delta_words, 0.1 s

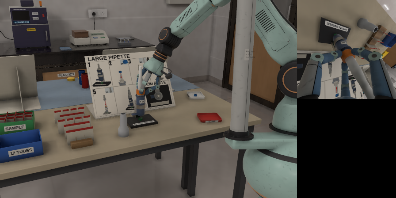R -22 403 1205, -46 88 -11, -85 -47 -24, 31, tips 0 -21 144, 24 9 146, -23 7 145. Base. Camera 555, 0 35 94, 100 -1 0

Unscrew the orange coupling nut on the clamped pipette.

R left 2 away 1 ccw 19 close 15t500502500i489499496m512499496 B500500500
